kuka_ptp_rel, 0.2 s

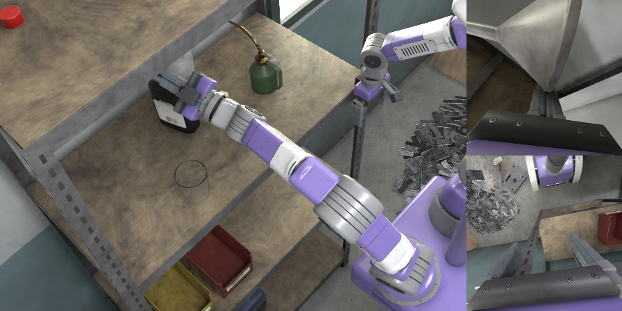R joints -9 11 1 117 -24 58 23, 377 -173 1186, 0 0 -100, 0 100 0, 94. L joints 11 8 15 98 17 -36 -1, 611 302 1561, 94 23 27, -2 80 -60, 6. Torso joints 365. Camera -181 720 2419, 48 -35 -80, -70 -71 -11

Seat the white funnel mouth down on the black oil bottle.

R: PTP_REL {A1 0.00, A2 -0.07, A3 0.00, A4 0.07, A5 0.00, A6 -0.02, A7 -0.01}
L: PTP_REL {A1 -0.42, A2 5.09, A3 1.20, A4 -4.71, A5 8.34, A6 -0.46, A7 8.71}
L: GRIP(0.2)
